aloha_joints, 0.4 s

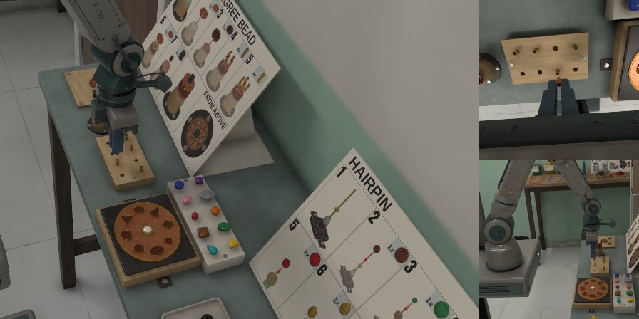R joints -8 23 5 131 -4 26 18, 422 81 78, 0 0 -100, -3 -100 0, 6. Torso joints 563. Base. Camera 105 -792 984, 41 59 -70, 88 -45 15
[-0.147, 0.399, 0.082, 2.284, -0.068, 0.460, 0.316, 0.05, 0.563, 0.000, 0.000, 0.000]

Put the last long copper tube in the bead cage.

[-0.366, 0.407, 0.095, 2.170, -0.064, 0.567, 0.541, 0.06, 0.563, 0.000, 0.000, 0.001]
